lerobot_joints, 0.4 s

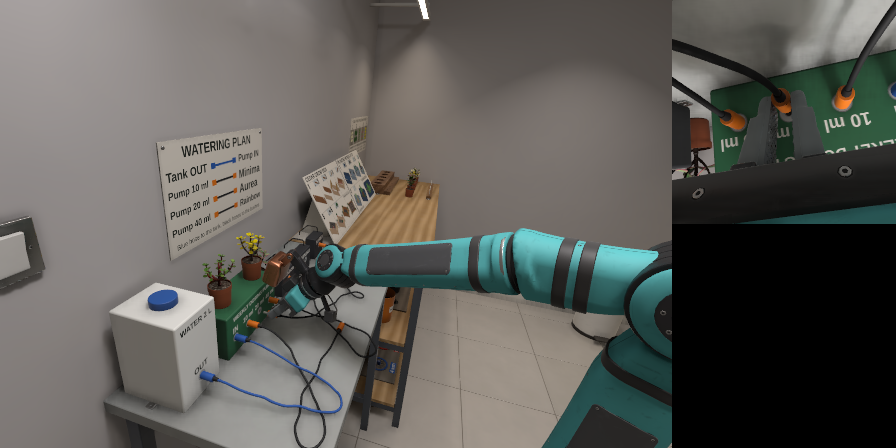R joints 43 -11 124 36 31 -50, 543 -357 904, 67 -21 -72, 30 95 0, 14. Camera 436 368 1420, -4 -93 -35, -100 2 6
{"j1.pos": 42.9, "j2.pos": -11.2, "j3.pos": 123.5, "j4.pos": 35.6, "j5.pos": 31.2, "j6.pos": -50.1, "grip.pos": 12}

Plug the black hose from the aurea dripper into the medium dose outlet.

{"j1.pos": 42.6, "j2.pos": -11.1, "j3.pos": 123.8, "j4.pos": 36.5, "j5.pos": 29.6, "j6.pos": -50.4, "grip.pos": 0}
